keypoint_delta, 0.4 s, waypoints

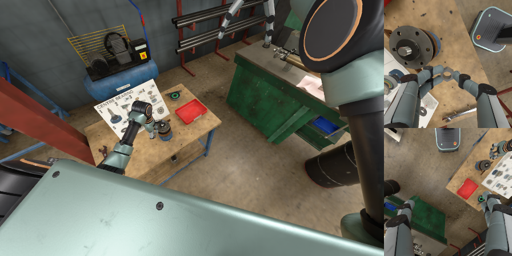R 167 182 473, 0 100 0, -97 0 24, 126, tips 0 -75 146, 12 74 147, -12 74 147. L -232 688 400, 0 100 1, 6 1 -100, 16, tips 0 17 145, 12 -16 146, -12 -17 146. Base. Camera 857, 0 84 54, 100 0 0

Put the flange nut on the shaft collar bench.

R501501501 L486584465508500515493500481t500488495i500508497m500511496 B500500500
